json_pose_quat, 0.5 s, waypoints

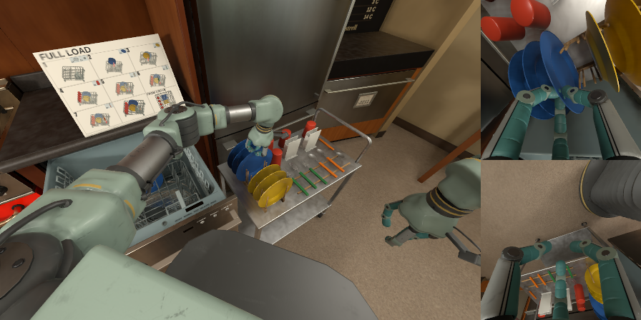R 402 -290 440, 0 0 -100, -1 100 0, 34, tips 0 -25 146, 22 12 146, -21 12 147. L 631 149 369, 13 16 -98, -62 -76 -21, 1, tips 0 10 145, 7 -5 144, -6 -5 144. Base. Head 20 48. Camera 101 26 918, 63 23 -75, 34 -94 0
{"right": {"position": [0.402, -0.290, 0.440], "rotation": [0.001, -0.003, 1.000, 0.002], "gripper": 0.034, "thumb": [0.000, -0.025, 0.146], "index": [0.022, 0.012, 0.146], "middle": [-0.021, 0.012, 0.147]}, "left": {"position": [0.631, 0.149, 0.369], "rotation": [0.099, -0.937, 0.334, -0.035], "gripper": 0.001, "thumb": [0.000, 0.010, 0.145], "index": [0.007, -0.005, 0.144], "middle": [-0.006, -0.005, 0.144]}, "base": [0.000, 0.000, 0.000], "head": [0.349, 0.836]}

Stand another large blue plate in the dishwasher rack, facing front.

{"right": {"rotation": [0.001, -0.002, 1.000, 0.002], "index": [0.022, 0.013, 0.147], "middle": [-0.022, 0.012, 0.147]}, "left": {"position": [0.631, 0.149, 0.447], "gripper": 0.000, "thumb": [0.000, -0.002, 0.140], "index": [-0.003, 0.002, 0.137], "middle": [0.004, 0.004, 0.137]}}
